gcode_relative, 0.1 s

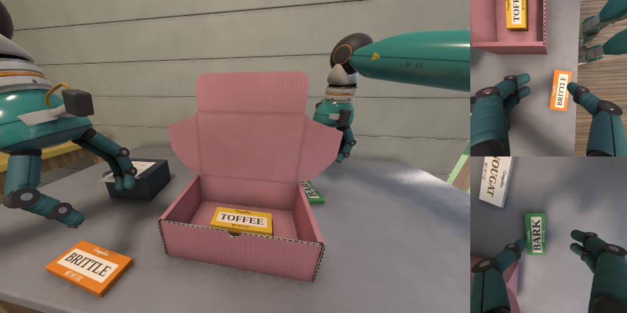R 603 -238 105, 12 -1 -99, 4 -100 2, 69, tips 0 -44 145, 12 42 146, -12 43 146. L 394 199 124, -1 -33 -94, -97 22 -7, 58, tips 0 38 145, 12 -37 147, -12 -37 147. Base. Head 0 22. Camera 201 0 266, 93 0 -37, 0 -100 0

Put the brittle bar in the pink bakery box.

T1 G91 G1 X0.3 Y9.2 Z-5.0 A0.0 B0.1 C-0.9 S69.8
T2 G91 G1 X-3.2 Y16.7 Z-9.2 A-0.1 B0.2 C-0.8 S58.6
